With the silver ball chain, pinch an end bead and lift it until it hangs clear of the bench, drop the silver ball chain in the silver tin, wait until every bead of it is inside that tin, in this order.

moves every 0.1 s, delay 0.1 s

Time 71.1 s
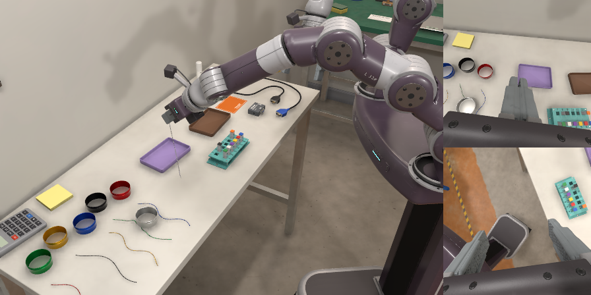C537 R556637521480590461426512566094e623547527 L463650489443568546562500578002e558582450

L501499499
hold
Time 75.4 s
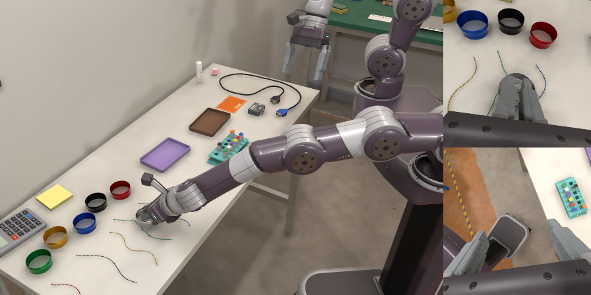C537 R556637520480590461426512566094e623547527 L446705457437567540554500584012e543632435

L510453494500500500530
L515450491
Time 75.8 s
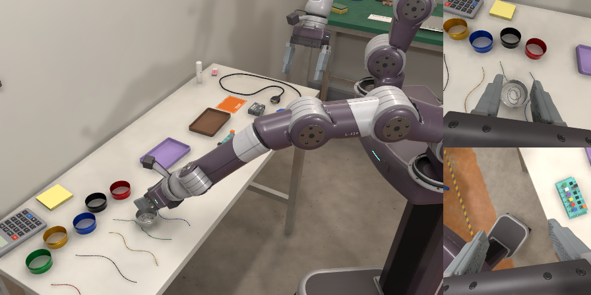C537 R556637520480590461426512566094e623547527 L450687454436566540554500584058e546609433

L509485496
L504495498
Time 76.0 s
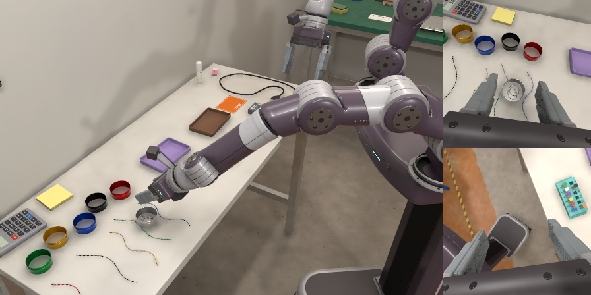C537 R556637520480590461426512566094e623547527 L453681453436566540553500585060e547605432

hold
hold
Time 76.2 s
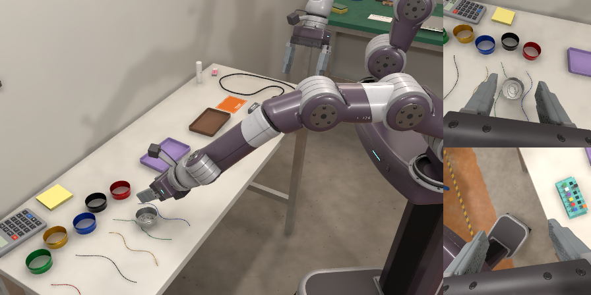C537 R556637520480590461426512566094e623547527 L453681453437566540554500584060e547605432

hold
hold
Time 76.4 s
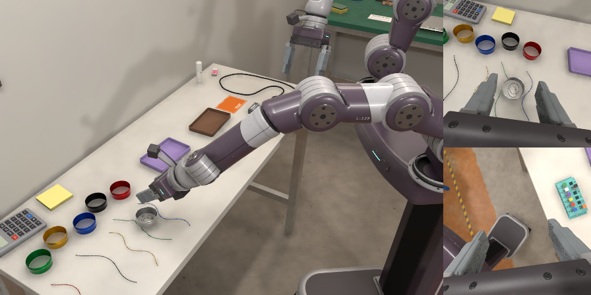C537 R556637520480590461426512566094e623547527 L453681453437566540554500584060e547605432

hold
hold
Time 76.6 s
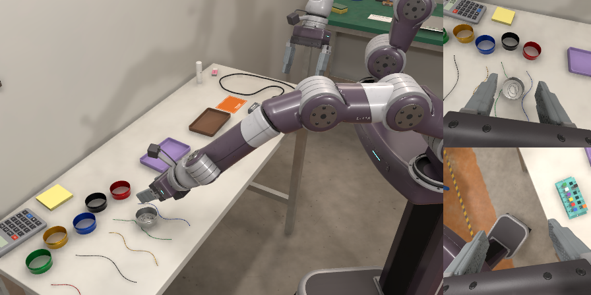C537 R556637520480590461426512566094e623547527 L453681453437566540554500584060e547605432

hold
hold
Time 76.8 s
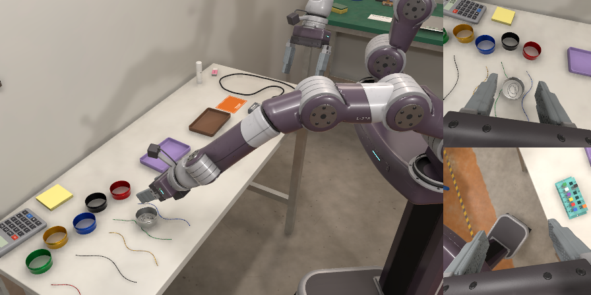C537 R556637520480590461426512566094e623547527 L453681453437566540554500584060e547605432

hold
hold
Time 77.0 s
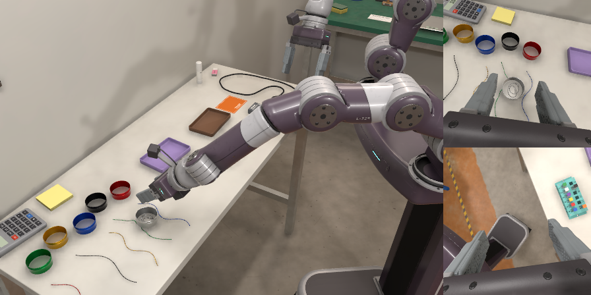C537 R556637520480590461426512566094e623547527 L453681453437566540554500584060e547605432

hold
hold
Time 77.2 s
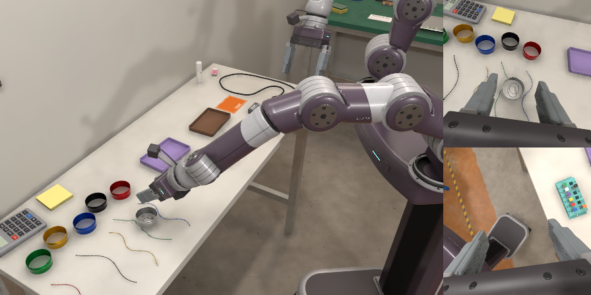C537 R556637520480590461426512566094e623547527 L453681453437566540554500584060e547605432

done
